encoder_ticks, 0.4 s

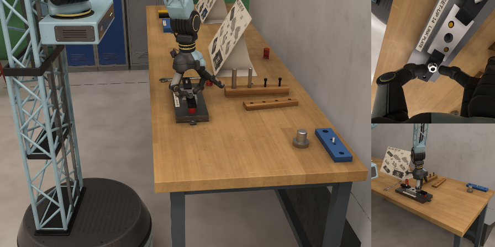R joints 50 49 38 135 91 -24 -150, 497 -112 77, 6 3 -100, 82 57 7, 23, tips 0 -25 158, 30 125 157, 0 22 160, -30 122 159. Torso joints 677. Base. Camera 517 -1674 775, -2 88 -47, 100 2 -1
2620,2605,2479,3583,3080,1770,343,23,0,-25,158,30,125,157,0,22,160,-30,122,159,677,0,0,2048

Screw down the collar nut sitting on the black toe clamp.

2617,2604,2477,3583,3082,1771,399,10,0,-18,158,30,124,157,0,14,160,-30,125,157,677,0,0,2048
